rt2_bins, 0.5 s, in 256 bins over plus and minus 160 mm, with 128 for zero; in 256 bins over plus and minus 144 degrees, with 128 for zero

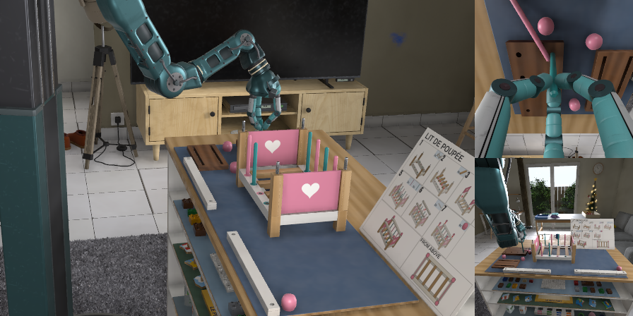R 466 275 144, 0 0 -100, -98 21 0, 5, tips 0 -11 152, 9 5 152, -10 6 152. Base. Camera 466 -1671 795, -3 93 -36, 100 5 4

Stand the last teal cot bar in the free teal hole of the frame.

0 128 128 140 128 128 128 255 128 128 128 128 128 128 128 128 128 128 128 128
